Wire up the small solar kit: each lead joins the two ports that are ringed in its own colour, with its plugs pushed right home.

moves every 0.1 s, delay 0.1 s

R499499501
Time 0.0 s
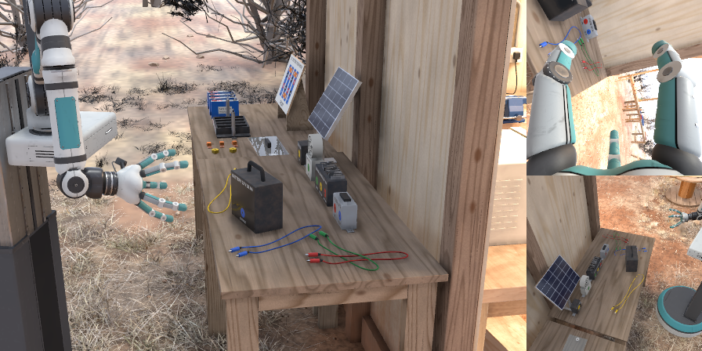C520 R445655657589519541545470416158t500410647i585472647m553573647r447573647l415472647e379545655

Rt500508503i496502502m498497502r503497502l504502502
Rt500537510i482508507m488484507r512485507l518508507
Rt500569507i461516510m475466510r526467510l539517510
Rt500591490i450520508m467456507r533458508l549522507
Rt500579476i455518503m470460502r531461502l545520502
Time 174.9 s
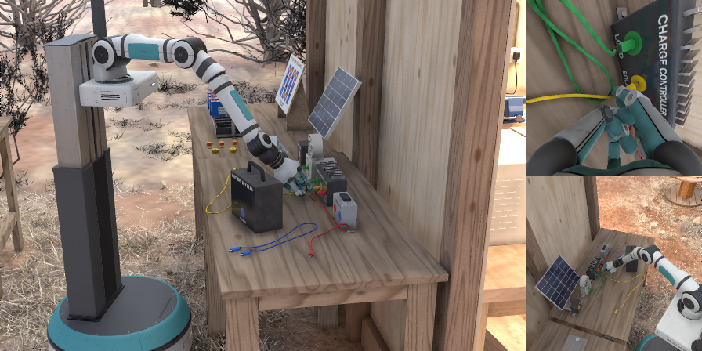C520 R539720822567573516544479413031t500532590i510494650m504511650r484522608l518506606e436600845

R504495504501504495500
R504495504501505493500
R505496503501505492500
R506496503502505492500i500510499m505491498
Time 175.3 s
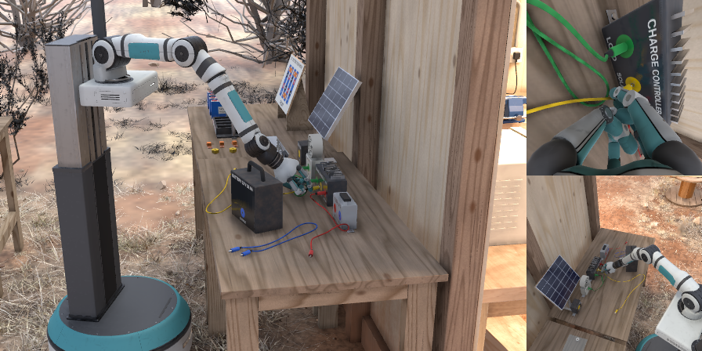C520 R541719823573568513537477410030t500532591i505493648m500510648r484522608l518506606e436599846

R507496502501504494500i502510500m507492499
R508496502i505510501m509493500
Ri508510502m510494501
R506496501i510510503m511495502
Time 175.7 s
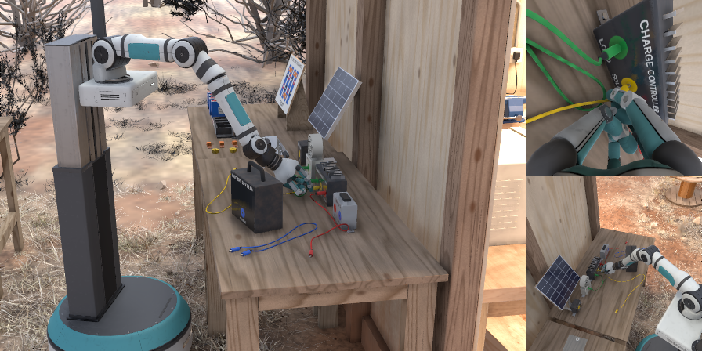C520 R542719823577563510532476408030t500532591i501491646m496509646r484522608l518506606e436600846

Rm512496502
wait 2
R508494502
R510493502
R512492502
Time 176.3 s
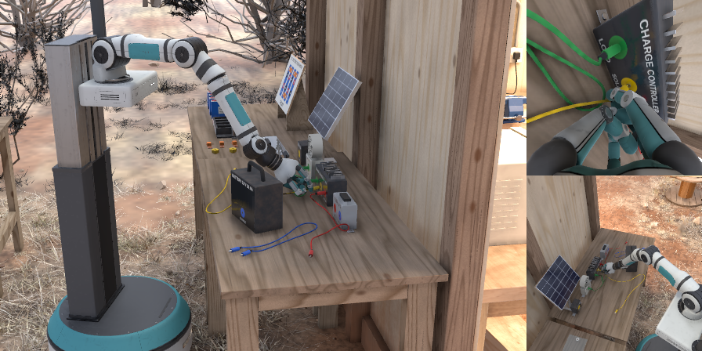C520 R542718823577563510532476408030t500532591i501491645m496508646r484522608l518506606e436600846

R513492503
R514493503
R514493503
R513494503
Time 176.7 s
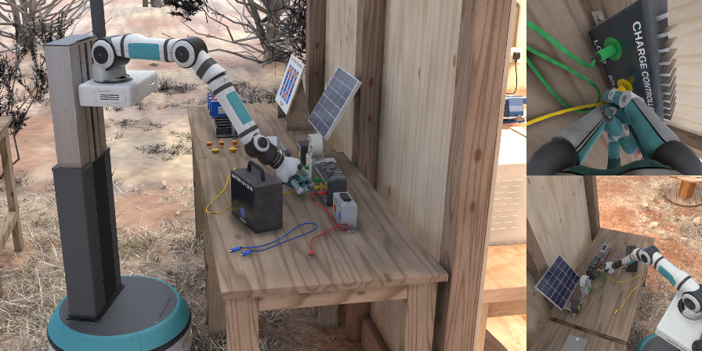C520 R543717823576564510532477408030t500532590i497490643m492507644r484522608l518506606e437600847

hold
hold
R513495504
R516493505
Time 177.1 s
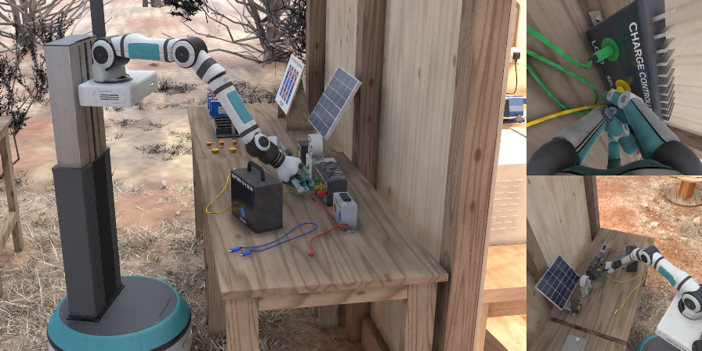C520 R544717823576564510532477408031t500532590i495489642m491507643r484522608l518506606e437600847

hold
hold
hold
R514496503
